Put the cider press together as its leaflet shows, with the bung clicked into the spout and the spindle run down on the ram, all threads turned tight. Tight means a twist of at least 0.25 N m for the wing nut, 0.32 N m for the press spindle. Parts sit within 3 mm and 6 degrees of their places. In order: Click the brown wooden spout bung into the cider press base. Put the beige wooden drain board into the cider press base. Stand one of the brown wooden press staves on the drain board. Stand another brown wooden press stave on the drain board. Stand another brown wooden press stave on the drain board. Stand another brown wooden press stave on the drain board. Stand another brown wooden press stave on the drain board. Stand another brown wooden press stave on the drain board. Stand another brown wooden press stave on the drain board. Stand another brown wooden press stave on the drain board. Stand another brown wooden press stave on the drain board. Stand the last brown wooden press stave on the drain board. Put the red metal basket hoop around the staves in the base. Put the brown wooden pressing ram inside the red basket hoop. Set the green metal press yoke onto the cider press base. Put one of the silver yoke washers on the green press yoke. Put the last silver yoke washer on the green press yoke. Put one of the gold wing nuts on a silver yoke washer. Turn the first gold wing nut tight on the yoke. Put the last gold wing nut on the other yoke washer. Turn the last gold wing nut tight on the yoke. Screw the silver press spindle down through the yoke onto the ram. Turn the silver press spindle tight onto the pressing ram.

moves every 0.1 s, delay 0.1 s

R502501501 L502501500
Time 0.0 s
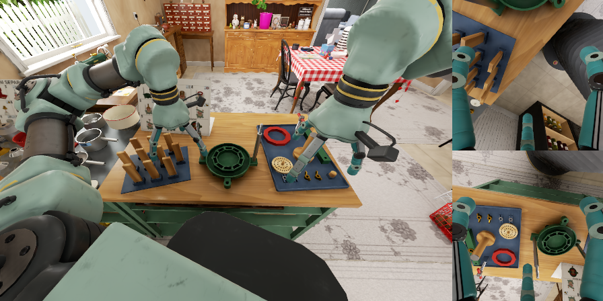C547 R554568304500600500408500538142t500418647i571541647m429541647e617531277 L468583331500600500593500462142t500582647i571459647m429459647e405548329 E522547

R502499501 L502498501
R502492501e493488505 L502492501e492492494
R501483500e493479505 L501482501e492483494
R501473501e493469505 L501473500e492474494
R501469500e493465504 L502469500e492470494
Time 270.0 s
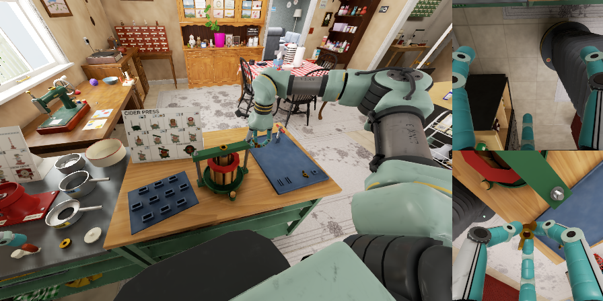C543 R532601366500600500584499554016t500483646i513507645m486508646e599537331 L394579257500600500574500567142t500582647i571459647m429459647e365548204 E478543

R422497492500493501500
R420499492500493501500
R421498491500493501500
R421495491500494501500
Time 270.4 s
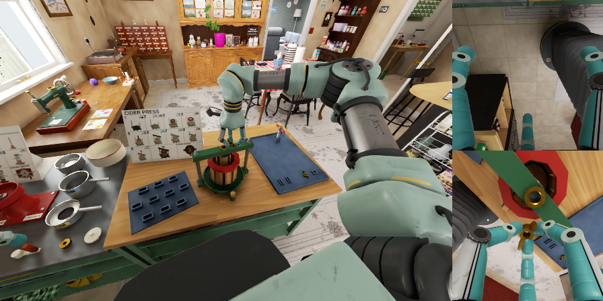C543 R506599364500600500580500561016t500483646i512507645m486508646e579534339 L394579257500600500574500567142t500582647i571459647m429459647e365548204 E478543

R425494491500494501500i492495496m510492494
R432495492500494501500
R445497493500495500500
R463500495
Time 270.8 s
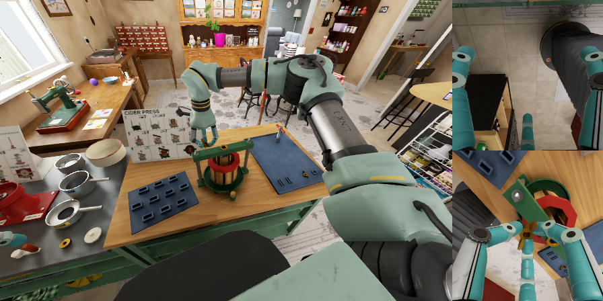C543 R481598361500600500575500566016t500483646i512508645m486508646e555533341 L394579256500600500574500567142t500582647i571459647m429459647e365548204 E478543

R479501497501498501500
hold
hold
hold
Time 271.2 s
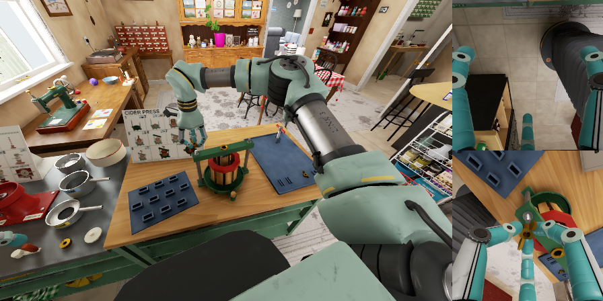C543 R473597360500600500574500568016t500483646i512508645m486508646e545533340 L395579256500600500574500567142t500582647i571459647m429459647e365548205 E478543

hold
hold
R502504500
R502508500
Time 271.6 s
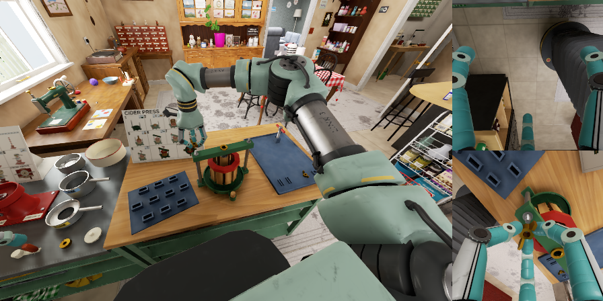C543 R473597361500600500573500568016t500483646i512508645m486508646e545533340 L394579256500600500574500567142t500582647i571459647m429459647e365548205 E478543

R503513501499500500500
R503516501
R503517501
R503516500
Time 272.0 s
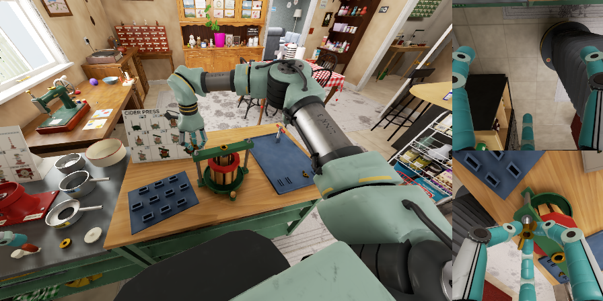C543 R473601361500600500573500568016t500483646i512508645m486508646e545535341 L394579257500600500574500567142t500582647i571459647m429459647e365548205 E478543

R502514499
R502512499
R502510499
R502509499500504500500i493495496
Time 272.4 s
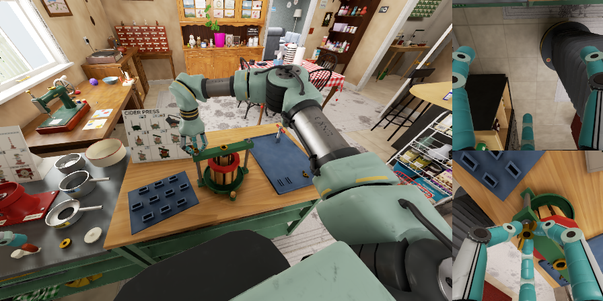C543 R473606361500600499573501568016t500483646i512507645m486508646e545538342 L394579256500600500574500567142t500582647i571459647m429459647e365548205 E478543

R502505499500524500500
R502503499501548500500
R501501499501566500500
R501501499501574500500
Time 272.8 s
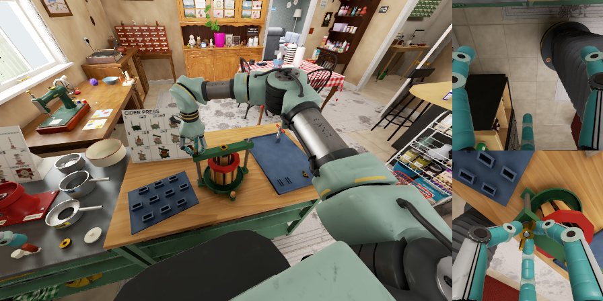C543 R473607361500600500591500542015t500484646i513507645m486509646e545540342 L394579257500600500574500567142t500582647i571459647m429459647e365548205 E478543

R501501499500576500500
R501501499500577501500
R501501499500577501500
R501501500500573500500
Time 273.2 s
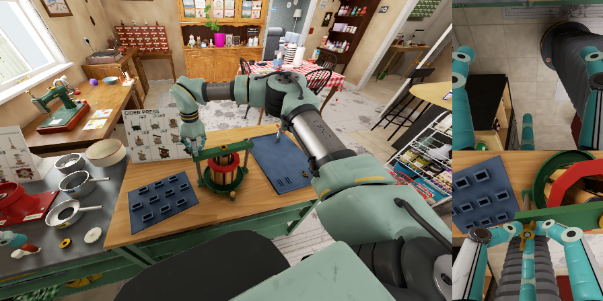C543 R473607361500600500595500469015t500484646i513507645m487509646e545542342 L394579257500600500574500567142t500582647i571459647m429459647e365548205 E478543

R501501500500552500500
R501501500500529500500i491496497m508489494
hold
hold
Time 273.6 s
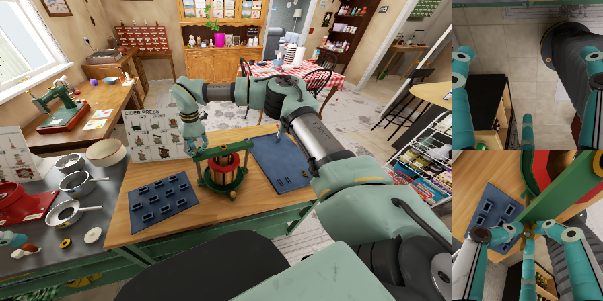C543 R473607361500600500555500416016t500484646i514507646m487509645e545544343 L394579257500600500574500567142t500582647i571459647m429459647e365548205 E478543

hold
hold
R501496499t500504498i495498498m504494497
R502492499t500500501i500500501m501500500
R502492499t500499500i501501500m499501500
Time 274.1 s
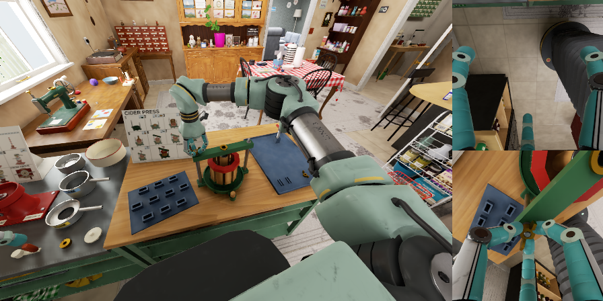C543 R473607361500600500553500415016t500484646i513507646m487509646e545544343 L394579257500600500574500567142t500582647i571459647m429459647e365548205 E478543

R502493498t500498499i502501499m498501499
R505498495t500496499i503501499m496501499
R509500492t500491500i508504500m492503500
R518501492500499500500t500484501i515509500m485507501
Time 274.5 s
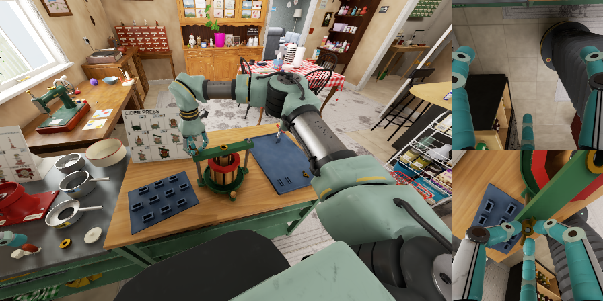C543 R474605360500600500554500416021t500481645i516509646m485511645e546542342 L394579256500600500574500567142t500582647i571459647m429459647e365548204 E478543

R527501492t500478501i520512500m480510501e508501501
R532501488500499500500t500475501i523514500m477512501e515500501
R532501482500499500500t500481500i518511500m482510500e515501501
R525501474500498500500
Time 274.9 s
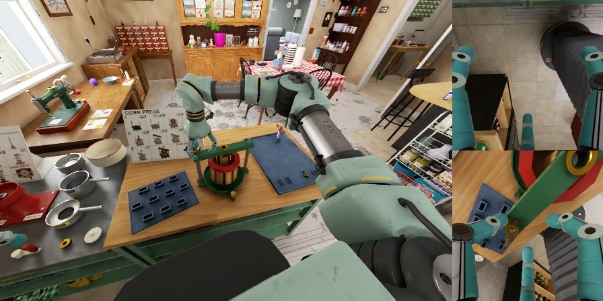C543 R480605357500600500554500416068t500457647i536521647m465521647e554542343 L394579256500600500574500567142t500582647i571459647m429459647e365548205 E478543

R517501469
R506502469i502501500
R495501473500498500500t500502500
R486501480
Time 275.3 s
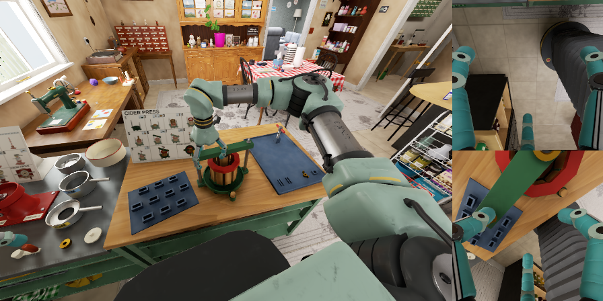C543 R486605349500600501556501417093t500444646i546527647m454527646e561543343 L394579256500600500574500567142t500582647i571459647m429459647e365548204 E478543

R479501488499498500500t500503500
R477501498499498500500t500503500
R477501507
R483501517500498500500
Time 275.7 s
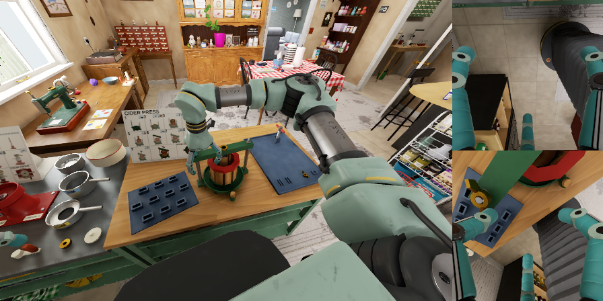C543 R481605344500600500557500418090t500448646i547527647m454527646e555543343 L394579256500600500574500567142t500582647i571459647m429459647e365548204 E478543

R491501523500498500500
R501501526t500496500
R511501525501498501500t500495500
R520501519t500494500
